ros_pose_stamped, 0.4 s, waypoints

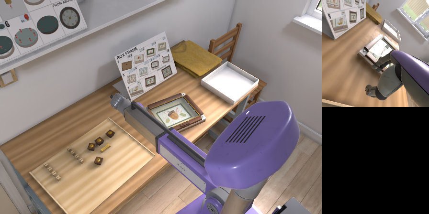R 759 -65 102, 1 -1 -100, 1 -100 1, 47, tips 15 17 122, 24 79 123, 6 79 123, -9 32 78, -18 32 70. Base. Camera -173 553 1390, 52 -44 -73, -60 -80 6
pose: {position: {x: 0.7586, y: -0.0651, z: 0.1022}, orientation: {x: 1.000, y: 0.003, z: 0.003, w: 0.004}}
gripper: {position: 0.0468}
thumb: {thumb_x: 0.0149, thumb_y: 0.0168, thumb_z: 0.1222}
index: {index_x: 0.0242, index_y: 0.0786, index_z: 0.1233}
middle: {middle_x: 0.0061, middle_y: 0.0786, middle_z: 0.1233}
ring: {ring_x: -0.0086, ring_y: 0.0316, ring_z: 0.0780}
little: {little_x: -0.0180, little_y: 0.0320, little_z: 0.0699}
base: {forward: 0.0000, left: 0.0000, turn_left: 0.000}

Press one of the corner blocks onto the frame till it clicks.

pose: {position: {x: 0.7885, y: 0.0837, z: 0.0870}, orientation: {x: 0.996, y: 0.092, z: 0.000, w: -0.001}}
gripper: {position: 0.0471}
thumb: {thumb_x: 0.0149, thumb_y: 0.0162, thumb_z: 0.1222}
middle: {middle_x: 0.0060, middle_y: 0.0786, middle_z: 0.1233}
ring: {ring_x: -0.0084, ring_y: 0.0309, ring_z: 0.0767}
little: {little_x: -0.0175, little_y: 0.0325, little_z: 0.0703}
base: {forward: 0.0000, left: -0.0001, turn_left: 0.000}
